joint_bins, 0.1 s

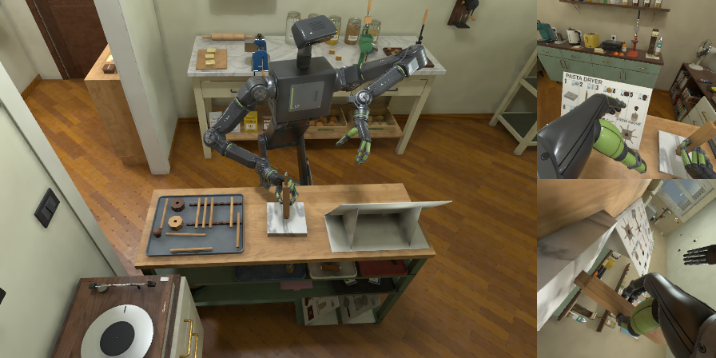R joints 2 46 -34 117 -59 -21 9, 507 -208 956, 96 -27 0, 27 96 4, 22, tips 15 28 124, 24 65 125, 5 65 125, -10 43 56, -22 42 51. L joints -44 140 53 130 55 -46 142, 465 54 1141, 21 -62 -76, -95 -31 -1, 96, tips 15 12 123, 21 -106 124, 4 -106 125, -13 -107 122, -28 -104 102. Torso joints 456. Base. Camera 1326 -527 1999, -67 19 -72, 26 97 2

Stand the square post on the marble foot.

128 127 126 128 126 126 125 20 127 128 128 128 128 128 128 128 128 128 128 128 128 128 128 128 128 128 128 128 128 128 255 128 128 128 128 128 128 128 128 128 128 128 128 128 128 128 128 128 128 128
